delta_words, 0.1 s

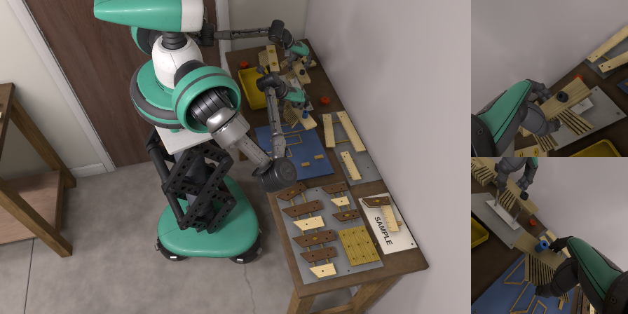R 175 1038 974, 6 100 -3, 91 -4 40, 83, tips 14 -1 124, 24 96 125, 6 96 125, -10 43 56, -22 42 51. L 219 1029 1204, -2 100 8, -98 0 -21, 45, tips 15 -16 124, 24 -77 125, 7 -77 126, -10 -42 56, -22 -41 51. Base. Camera 2033, -3 81 59, 100 4 0

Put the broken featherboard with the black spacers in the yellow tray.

R left 1 up 1 tipaway 0 close 15t502531499i499484501m500483499r500500500l501500500 L left 40 down 10 away 7 tipaway 0 close 15t502472493i499515497m499516495r500500500l500500500 B500500500
